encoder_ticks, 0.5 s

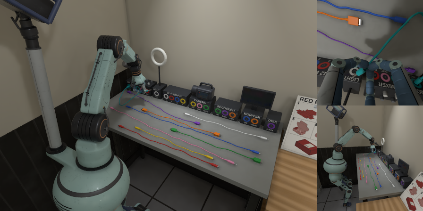R joints -20 35 84 -13 48 -41, 558 174 88, 14 -8 -99, 36 93 -2, 0, tips 0 -12 132, 2 2 131, -8 4 131. Torso joints 269. Base. Camera -436 -607 786, 70 46 -54, 52 -85 -4
1821,2449,3000,1900,2593,1582,0,0,-12,132,2,2,131,-8,4,131,269,0,0,2048

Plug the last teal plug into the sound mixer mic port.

1744,2463,2985,1894,2570,1425,5,0,3,122,-16,-9,114,9,-5,116,269,0,0,2048
